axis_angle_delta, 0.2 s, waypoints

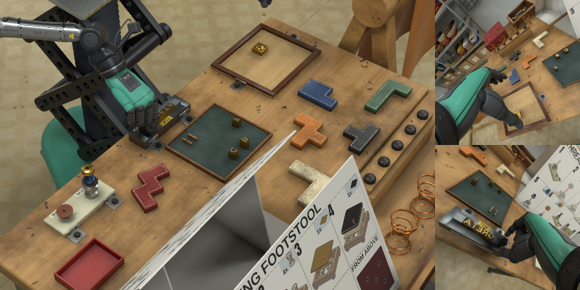R 443 -367 56, 1 -1 -100, 100 -6 1, 14, tips 15 26 124, 15 67 125, 6 43 71, -10 40 64, -21 39 57. L 495 -47 240, 0 0 -100, -100 0 0, 96, tips 15 12 123, 21 -106 124, 4 -106 125, -13 -107 122, -28 -104 102. Camera 1206 -1244 1175, -38 59 -72, 83 56 2

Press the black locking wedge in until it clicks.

right position: 0.0 0.1 1.2; rotation: 0.68 0.45 0.58 0.9; gripper: 1.4; thumb: 0.0 0.0 0.0; index: 0.0 -0.1 0.0; middle: 0.0 0.0 0.2; ring: 0.0 0.0 0.1; little: 0.0 0.0 0.2
left position: 0.0 0.0 0.0
